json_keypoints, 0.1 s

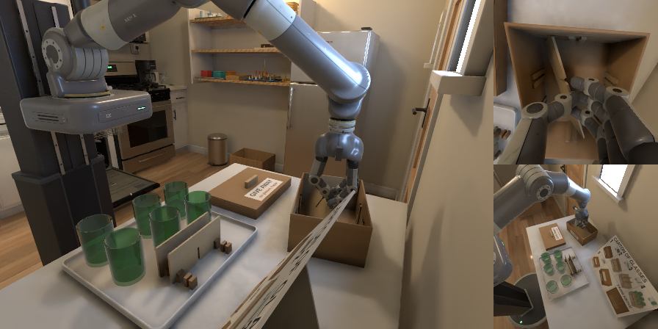R 741 99 92, 1 0 -100, 100 4 1, 0, tips 0 -5 172, 30 0 174, 0 11 179, -30 0 174. Base. Camera 729 -565 421, -30 88 -36, 94 33 1
{"arm": {"points": [740.1, 98.7, 212.1, 731.0, 98.4, 92.0, 750.9, 99.2, 92.2], "thumb": [0.0, -5.0, 172.1], "index": [30.3, -0.3, 174.0], "middle": [0.0, 11.2, 178.8], "ring": [-30.3, -0.1, 174.4]}, "base": [0.0, 0.0, 0.000]}

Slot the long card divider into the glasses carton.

{"arm": {"points": [740.0, 98.5, 201.5, 731.2, 98.3, 81.4, 751.2, 99.1, 81.6], "thumb": [0.0, 5.6, 166.6], "index": [30.3, -1.5, 173.8], "middle": [0.0, -2.3, 173.3], "ring": [-30.3, -0.8, 174.6]}, "base": [0.1, 0.0, 0.000]}
